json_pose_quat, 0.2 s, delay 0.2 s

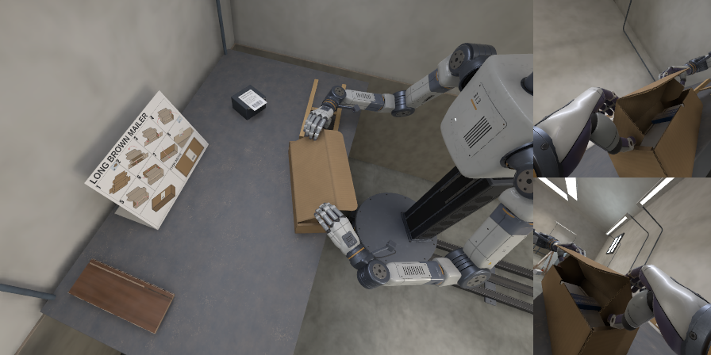R 543 -143 127, 39 73 -57, 37 44 82, 60, tips 16 9 125, 22 84 125, 4 84 125, -13 84 121, -27 87 109. L 545 179 127, 37 -74 -55, -36 44 -83, 59, tips 15 -9 124, 21 -84 125, 4 -83 125, -13 -84 122, -27 -86 109. Base. Camera 757 527 982, -1 -50 -86, -100 4 0
{"right": {"position": [0.543, -0.143, 0.127], "rotation": [0.085, 0.267, 0.843, 0.459], "gripper": 0.060, "thumb": [0.016, 0.009, 0.125], "index": [0.022, 0.084, 0.125], "middle": [0.004, 0.084, 0.125], "ring": [-0.013, 0.084, 0.121], "little": [-0.027, 0.087, 0.109]}, "left": {"position": [0.545, 0.179, 0.127], "rotation": [0.080, -0.256, 0.843, -0.465], "gripper": 0.059, "thumb": [0.015, -0.009, 0.124], "index": [0.021, -0.084, 0.125], "middle": [0.004, -0.083, 0.125], "ring": [-0.013, -0.084, 0.122], "little": [-0.027, -0.086, 0.109]}, "base": [0.000, 0.000, 0.000]}

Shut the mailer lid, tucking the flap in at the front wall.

{"right": {"position": [0.542, -0.144, 0.127], "rotation": [0.066, 0.282, 0.850, 0.440], "gripper": 0.044, "thumb": [0.016, 0.014, 0.125], "index": [0.021, 0.080, 0.125], "middle": [0.004, 0.082, 0.125], "ring": [-0.013, 0.078, 0.121], "little": [-0.027, 0.081, 0.109]}, "left": {"position": [0.551, 0.187, 0.132], "rotation": [0.078, -0.257, 0.844, -0.464], "gripper": 0.057, "thumb": [0.017, -0.009, 0.125], "index": [0.021, -0.081, 0.125]}}
